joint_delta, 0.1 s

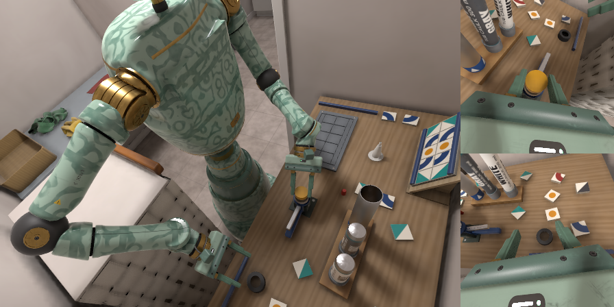R joints -27 81 -28 118 138 36 97, 340 -408 143, 75 6 -66, 8 -100 1, 71. L joints 24 3 -46 80 66 -61 152, 414 -115 124, 15 -76 -64, -98 -20 0, 42. Torso joints 419. Base. Camera 546 -448 843, -48 43 -77, 85 46 -27

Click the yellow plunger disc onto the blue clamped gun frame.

R502499499499503499497500 L500500501494498507492489 B500500500
